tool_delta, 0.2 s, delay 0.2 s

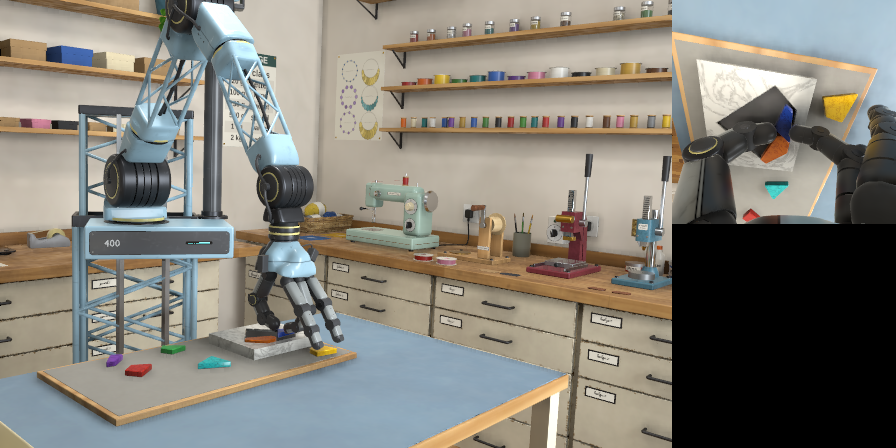R -92 346 1282, 1 100 0, 79 -1 -62, 15, tips 0 -22 158, 30 112 167, 0 17 161, -30 112 167. Camera 1254, 0 11 99, 100 -4 0

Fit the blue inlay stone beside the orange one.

R499501506500500504485t500502499i500500500m500496498r500500500
